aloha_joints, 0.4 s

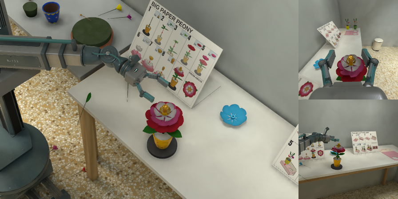R joints -37 97 44 50 -62 -32 -115, 712 365 318, 98 15 -14, 15 -99 -3, 75. Torso joints 577. Base. Camera 1472 -482 1710, -43 45 -79, 70 71 3
[-0.645, 1.686, 0.044, 0.050, -1.091, -0.555, -2.016, 0.78, 0.577, 0.000, 0.000, 0.000]

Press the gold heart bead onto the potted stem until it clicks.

[-0.690, 1.763, 0.026, 0.032, -1.137, -0.533, -1.966, 0.83, 0.577, 0.000, 0.000, 0.000]
